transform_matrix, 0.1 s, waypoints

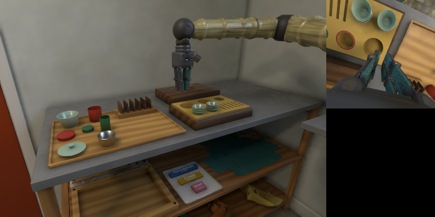R 631 -416 142, -1 0 -100, 60 80 0, 16. Camera 380 364 349, 38 -85 -36, -92 -40 -1
matrix: -0.804 0.595 -0.005 0.631 0.595 0.804 0.000 -0.416 0.004 -0.004 -1.000 0.142; gripper: 0.016

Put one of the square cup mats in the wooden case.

matrix: -0.828 0.561 0.003 0.715 0.561 0.828 -0.003 -0.413 -0.004 -0.001 -1.000 0.132
